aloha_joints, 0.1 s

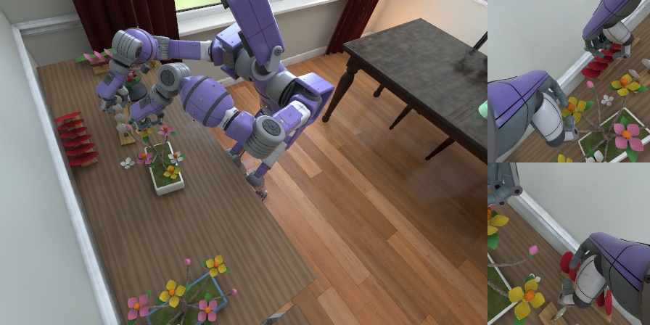R joints 112 51 -49 102 64 -94 36, 587 -243 257, 1 0 -100, 100 6 1, 12, tips 17 28 107, 18 66 108, 6 44 74, -10 40 66. L joints 138 14 -78 87 76 -81 48, 564 -80 290, 0 0 -100, -89 45 0, 8, tips 17 -30 106, 18 -64 107, 7 -43 74, -10 -40 66. Torso joints 314. Base. Camera 769 477 923, -45 -34 -83, -71 69 11
[2.411, 0.247, -1.368, 1.518, 1.327, -1.406, 0.837, 0.09, 0.017, -0.030, 0.106, 0.018, -0.064, 0.107, 0.007, -0.043, 0.074, -0.010, -0.040, 0.066, 1.960, 0.895, -0.855, 1.773, 1.115, -1.634, 0.624, 0.12, 0.017, 0.028, 0.107, 0.018, 0.066, 0.108, 0.006, 0.044, 0.074, -0.010, 0.040, 0.066, 0.314, 0.000, 0.000, 0.000]

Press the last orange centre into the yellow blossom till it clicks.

[2.397, 0.251, -1.375, 1.527, 1.315, -1.397, 0.842, 0.09, 0.017, -0.030, 0.107, 0.018, -0.063, 0.108, 0.007, -0.043, 0.075, -0.010, -0.040, 0.066, 1.960, 0.895, -0.856, 1.771, 1.114, -1.633, 0.623, 0.12, 0.017, 0.028, 0.107, 0.018, 0.066, 0.108, 0.006, 0.044, 0.074, -0.010, 0.041, 0.066, 0.314, 0.000, 0.000, 0.000]
